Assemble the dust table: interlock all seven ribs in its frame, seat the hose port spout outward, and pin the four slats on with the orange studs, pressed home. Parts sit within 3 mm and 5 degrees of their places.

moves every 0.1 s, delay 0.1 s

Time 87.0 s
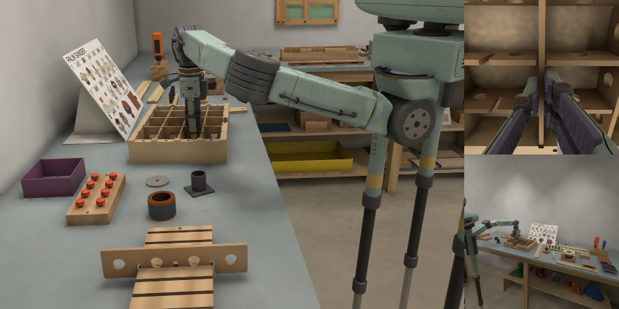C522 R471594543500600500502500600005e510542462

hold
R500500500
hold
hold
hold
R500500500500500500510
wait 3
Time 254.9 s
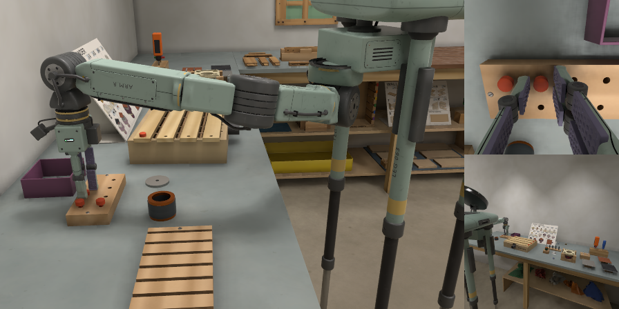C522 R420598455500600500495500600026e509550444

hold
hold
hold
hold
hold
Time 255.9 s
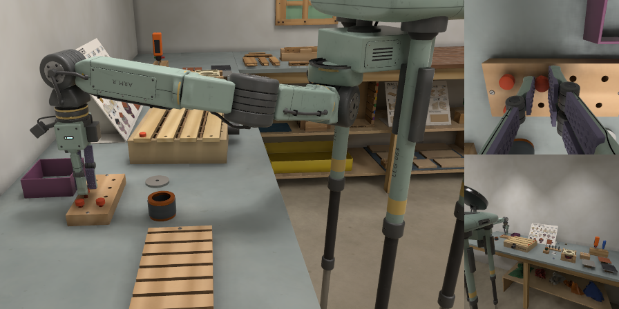C522 R420595455500600500495500600016e509549445

R502453504
R510459518
R519470532500501500500
R525484541
R528492546501501499500
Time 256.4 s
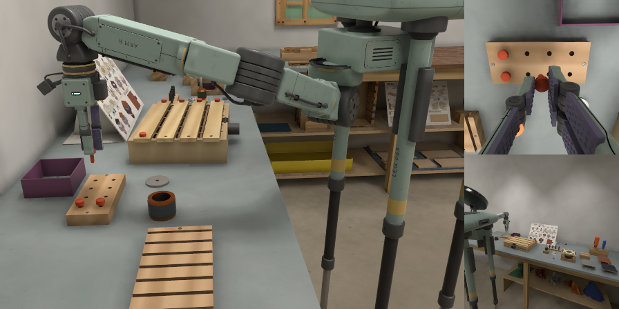C522 R426576464499600499496501600016e511539447

R528498547501502499500
R529499548501502499500
R528500548
R529500549501501499500e502498500
R528501548501502499500
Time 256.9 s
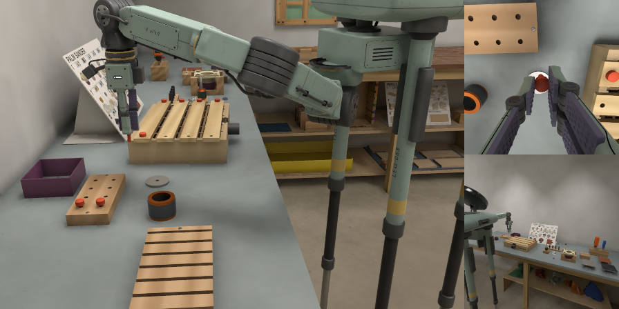C522 R441574489500600499499501600016e517535445

R527502546
R526502544501501500500
R524503538501501500500
R518505529501501499500
R511506519
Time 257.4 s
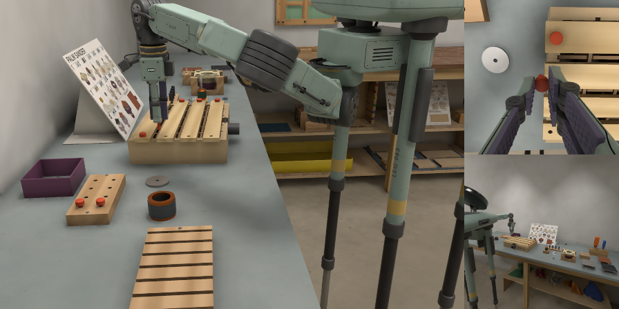C522 R454575511500600500501500600016e516532447

R504507509
R501506502
R500505500
hold
R500501500
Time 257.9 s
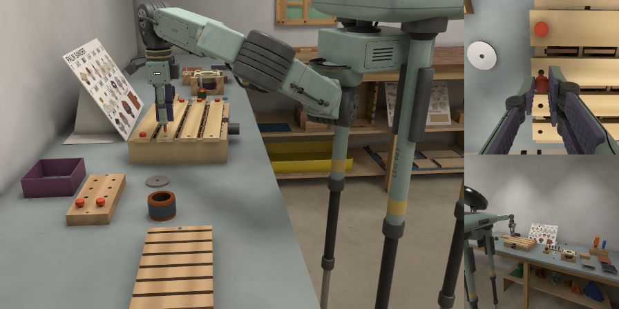C522 R456578515500600500501500600016e515532448

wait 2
R500503500
R500505499500501501500
R500507499
R500506500
R499506500
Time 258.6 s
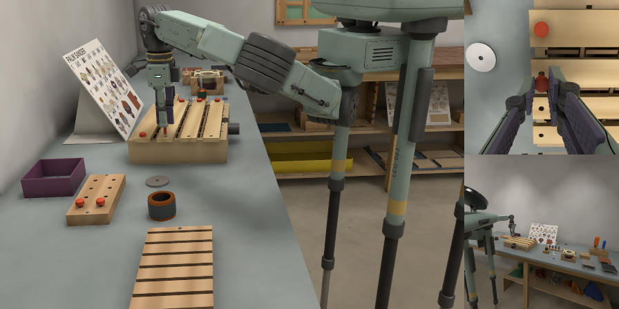C522 R456580514500600500502500600016e515533447

R499505500
R500503500
hold
hold
R500503500
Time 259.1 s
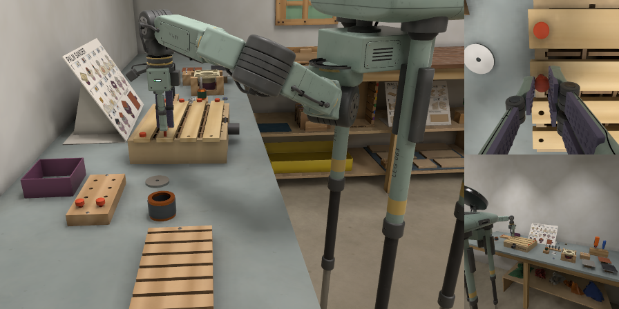C522 R456582514500600500502500600016e515534447

R500505500
R500507500
R500508500
R500509500
R500509500
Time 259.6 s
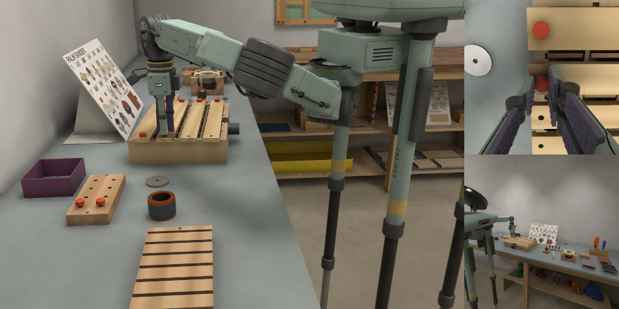C522 R456585515500600500502500600016e515535446

R500509500
R500512500
R500513500
R500514500
hold
